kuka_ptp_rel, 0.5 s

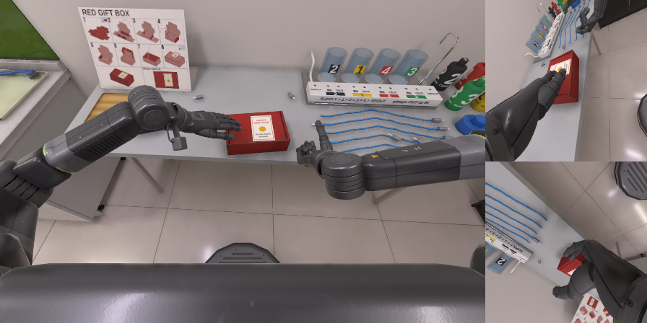R joints 86 53 -120 138 10 -78 -74, 425 -208 1011, 100 0 -4, -4 0 -100, 70, tips 15 4 124, 24 89 126, 6 89 125, -10 40 66, -22 39 59. L joints 50 45 -58 114 65 -63 0, 422 98 972, 2 -1 -100, -52 85 -2, 30, tips 55 -104 74, 27 -143 96, 4 -154 102, -17 -145 97, -40 -124 85. Torso joints 378. Base. Head 0 58. Camera 62 0 1455, 53 0 -85, 0 -100 0

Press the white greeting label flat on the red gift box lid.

R: PTP_REL {A1 -0.06, A2 -0.01, A3 -0.02, A4 -0.23, A5 -0.02, A6 0.22, A7 0.00}
R: GRIP(70.1)
L: PTP_REL {A1 -10.08, A2 18.14, A3 4.77, A4 6.53, A5 4.34, A6 17.51, A7 -1.95}
L: GRIP(29.1)
